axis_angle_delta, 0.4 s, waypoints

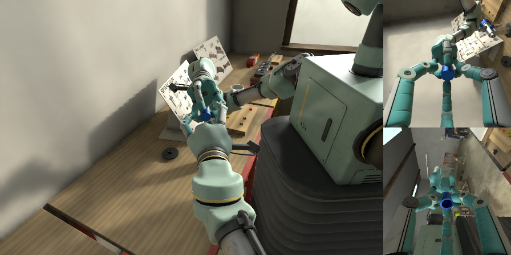R 381 -29 359, 3 99 -10, -38 -8 -92, 20, tips 0 -18 145, 15 9 145, -16 9 146. L 380 -7 361, 0 -100 0, -39 0 -92, 40, tips 0 28 147, 24 -14 146, -24 -14 147. Base. Camera 412 449 644, 1 -82 -57, -100 3 -6

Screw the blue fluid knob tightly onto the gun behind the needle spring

right position: 0.0 0.0 0.0; rotation: -0.59 -0.80 -0.08 0.1; gripper: 0.5; thumb: 0.0 1.0 -0.4; index: -1.4 -0.7 -0.7; middle: 1.6 -0.7 -0.8
left position: 0.0 -0.4 0.0; rotation: 0.67 -0.73 -0.10 0.1; index: 0.0 0.0 0.0; middle: 0.0 0.0 0.0
base: 0.0 0.0 0.0
